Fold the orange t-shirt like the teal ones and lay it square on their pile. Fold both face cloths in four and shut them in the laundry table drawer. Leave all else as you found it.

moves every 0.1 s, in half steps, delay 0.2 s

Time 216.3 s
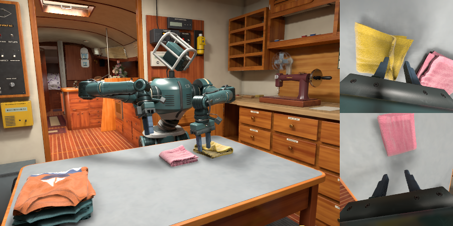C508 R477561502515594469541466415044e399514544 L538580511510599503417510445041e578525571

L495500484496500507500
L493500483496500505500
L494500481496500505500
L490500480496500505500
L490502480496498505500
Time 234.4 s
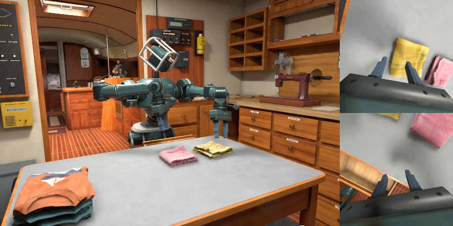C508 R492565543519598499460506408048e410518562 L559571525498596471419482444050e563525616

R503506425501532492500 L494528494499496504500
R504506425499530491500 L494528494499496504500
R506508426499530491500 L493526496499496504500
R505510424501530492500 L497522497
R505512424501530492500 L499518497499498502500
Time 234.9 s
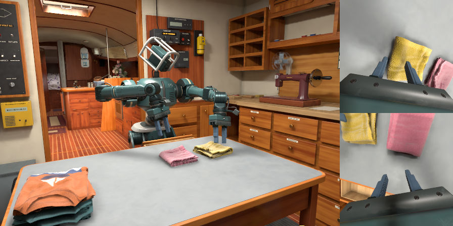C508 R493566523525597493437511423048e413519562 L557577523496595470422479442047e562528615

R506514422501530492503 L500516500
R508516422501530492500 L499514502
R508518422501530492500 L500514500
R508520422500530494500 L500512500
R508518427500530494500 L500510500
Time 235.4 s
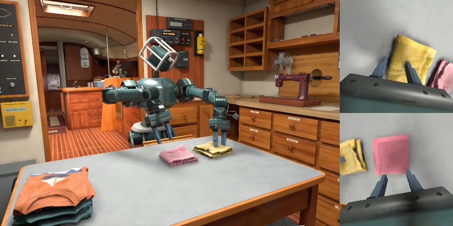C508 R494570503529595487419517443051e422522560 L557582523495595470423477441047e561531615

R506514451499520496500
hold
R501500498498500499500
L500502500
hold
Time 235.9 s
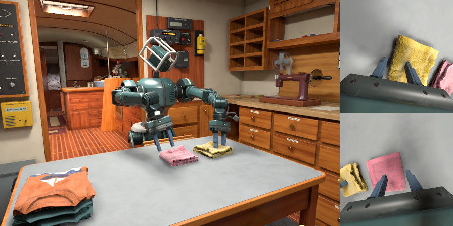C508 R496573490530594483412521458051e435525560 L557583523495595470423477441048e561532615

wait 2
R500508500 L498502499499500502494
R501518503501500498497 L496504499499500504490
R501524503 L497504497496500505500
R501522503 L497502497496500505494
R501522503 L495502496496500505500
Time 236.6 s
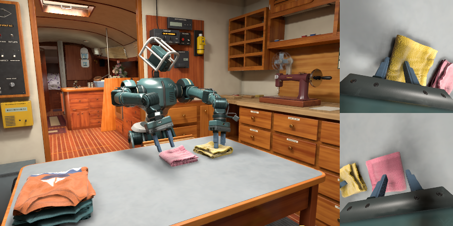C508 R496574491531593482412521457048e434526560 L556584523494595469423476441038e561532615

R501522503 L495502496496500505495
R502518501501500498500 L495502496496500507500
R500518500 L497502497496500507496
R500516500 L495500496494500506500
R500516500 L497500497494500506494
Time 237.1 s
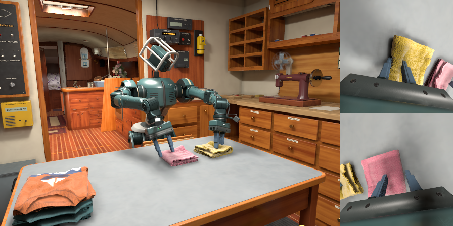C508 R496580491532593483412522457048e433528560 L555584522489593466424470442027e564533617

R502514501 L497500497496500507500
R500514500 L497502497496500505495
R500512500 L495502496497500503500
R500510500 L497500497497500503492
R500508500 L497500497499500502492
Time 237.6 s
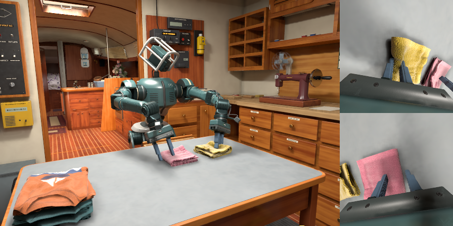C508 R496584491532593483412522458048e433530560 L554583521484591461426463444016e567535618

L496502499499500502493
L496502499500500500493
L498504499500500500494
hold
hold
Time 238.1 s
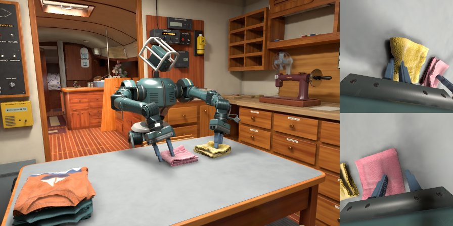C508 R496585491532593483412522458048e433531560 L554583521482590460427461444013e567535619

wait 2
R502504501503500499494 L499496497499500502500
R504504501503500497490 L498490499496500505500
R505504504504500495500 L498486499496500507500
R503502503502500494493 L500484500496500507500e516490508
R506502502502500494500 L498480499496500507500e516490510
R504502501504500495496 L497478501494500506500
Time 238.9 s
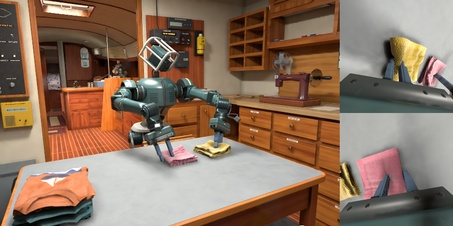C508 R497585491534593484413525458038e433531560 L553581521480589458428458445013e569535619

R506502502504500493500 L495476502493502508500
R504502501505500491495 L495470502495504509500
R504502501503500491500 L492466504495504509500
R503504503504500493495 L490462505495504509500
R505502504504500495500 L489462507493504508500
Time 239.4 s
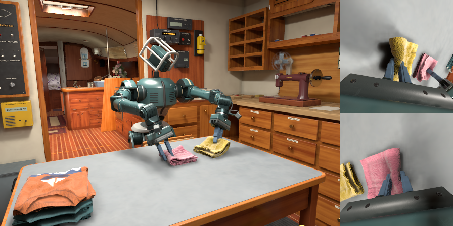C508 R498585492540591487415532459023e433532560 L552575521474585455430451448012e573534622

R504502501504500495494 L489462509493504508500
R504502501502500494500 L486464510495504509500
R504502501501500496492 L485466512495504509500
R504502501501500498492 L483470513495506509500
R504502501500500500493 L483474518496506507500
